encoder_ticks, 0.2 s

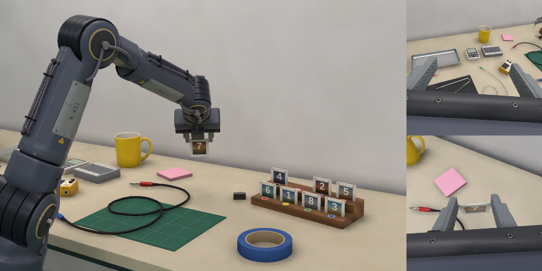R joints 1 22 -35 88 55 38 95, 592 -414 950, 75 17 -64, 22 -98 0, 49. L joints 29 -9 -5 104 58 70 78, 428 300 1115, 70 -64 -31, -68 -73 -2, 110. Torso joints 395. Base. Camera -834 -781 1334, 94 23 -25, 23 -97 -3
2058,2300,1650,3055,2673,2477,3130,49,2378,1942,1993,3232,2710,2840,2937,110,395,0,0,2048

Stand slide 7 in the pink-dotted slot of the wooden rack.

2092,2300,1626,3039,2686,2458,3157,45,2377,1942,1993,3232,2710,2840,2937,110,395,0,0,2048
